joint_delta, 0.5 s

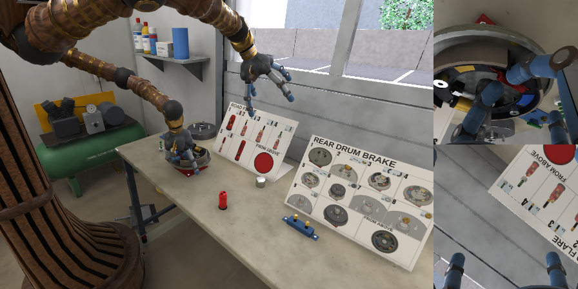R joints 78 107 -101 103 75 -58 -43, 739 -623 401, 47 -27 -84, 27 95 -16, 195, tips 0 -111 179, 111 0 178, 0 109 179, -111 0 178. L joints -26 64 -86 69 53 -97 95, 487 -330 84, 21 21 -96, -98 3 -21, 11, tips 0 15 162, 117 0 177, 1 -16 163, -116 0 177. Torso joints 450. Base. Camera -39 -1125 653, 61 64 -47, 72 -69 0

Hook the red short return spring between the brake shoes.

R500499499501498500502480t500513500i486500500m500488500r514500500 L514513497529514485513504t500500500i500500500m497496502r500500500 T502 B500500500
